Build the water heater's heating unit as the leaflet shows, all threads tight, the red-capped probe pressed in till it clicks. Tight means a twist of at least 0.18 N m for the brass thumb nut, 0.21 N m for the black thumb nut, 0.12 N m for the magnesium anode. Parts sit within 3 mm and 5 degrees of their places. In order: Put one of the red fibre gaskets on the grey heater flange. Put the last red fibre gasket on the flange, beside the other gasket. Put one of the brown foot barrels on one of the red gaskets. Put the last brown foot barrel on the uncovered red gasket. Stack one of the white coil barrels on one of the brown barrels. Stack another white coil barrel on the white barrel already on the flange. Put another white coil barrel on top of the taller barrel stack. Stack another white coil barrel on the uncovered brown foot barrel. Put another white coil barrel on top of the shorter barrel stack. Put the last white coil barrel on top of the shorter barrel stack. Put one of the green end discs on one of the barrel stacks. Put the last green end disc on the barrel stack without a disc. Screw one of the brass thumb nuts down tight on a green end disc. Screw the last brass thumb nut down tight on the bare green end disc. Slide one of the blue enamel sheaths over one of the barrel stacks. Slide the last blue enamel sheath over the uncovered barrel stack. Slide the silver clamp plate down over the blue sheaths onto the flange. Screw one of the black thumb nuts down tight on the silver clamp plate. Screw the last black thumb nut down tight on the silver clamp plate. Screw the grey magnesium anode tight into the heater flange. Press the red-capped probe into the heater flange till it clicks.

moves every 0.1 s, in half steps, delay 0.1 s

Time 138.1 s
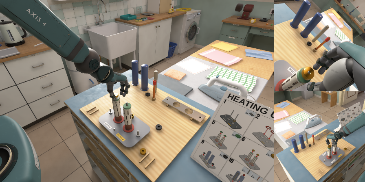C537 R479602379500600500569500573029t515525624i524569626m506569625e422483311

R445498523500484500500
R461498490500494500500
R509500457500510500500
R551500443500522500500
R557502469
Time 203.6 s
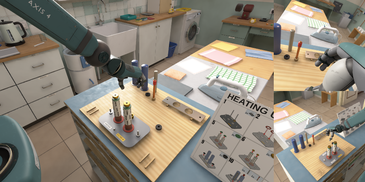C537 R493591383489595530595500532051t515514625i524580625m506580626e422483309

R525486605487470493500
R527494606487470493500
R527498606487472493500
R526504603490472491500
R526508603490472489500
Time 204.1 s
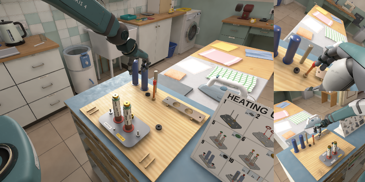C537 R500588410489598515582501557052t515513625i524580625m506580626e433490325

R524510603490472489500
R523512605490472489500
R521514604490472489500
R521514598493474488500
R515512580494480490500
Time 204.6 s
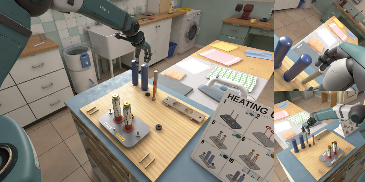C537 R507591437495600502565501576052t515513625i524580625m506580626e443505343

R510508558498486493500
R506504532499492496500
R501502511
hold
hold
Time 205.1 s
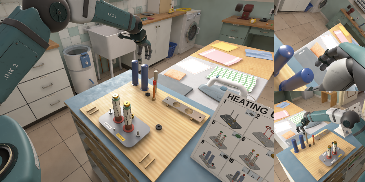C537 R509593447500600500558501582052t515513625i524580625m506580626e447516352

R507518514
R512538526
R511552523500498500500
R505552512
R501546502
